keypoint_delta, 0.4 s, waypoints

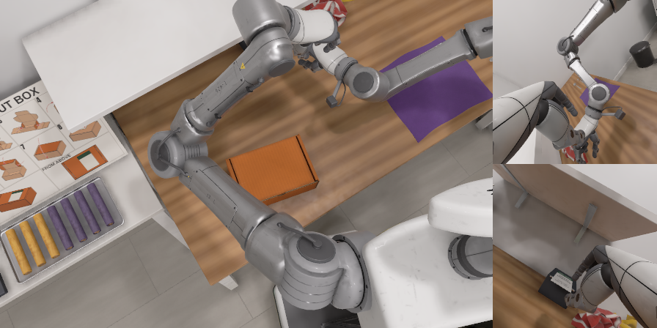R 110 1002 655, -46 78 43, -46 -62 63, 17, tips 15 27 134, 16 74 136, 7 47 80, -11 44 71. L 128 802 531, 9 98 20, -95 14 -27, 18, tips 15 -27 134, 17 -75 135, 7 -47 80, -11 -44 72. Base. Camera 1136, -3 95 32, 100 3 0

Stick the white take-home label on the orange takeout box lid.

R481570530461469517469459510t500500500i500500499m499500500r500500500 L500500500495501499504499501t500500500i499500500m500500500r500500500 B500500500
